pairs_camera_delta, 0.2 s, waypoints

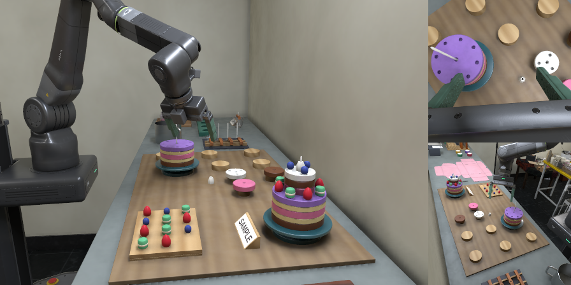R -57 -24 922, 22 70 68, 91 11 -40, 110. Base. Camera 357, 0 -97 -25

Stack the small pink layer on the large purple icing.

position x=+40 y=+22 z=-24 rotation rx=-0.1 ry=-0.2 rz=-0.4 | base forward=+0 left=+1 turn_left=+0.0
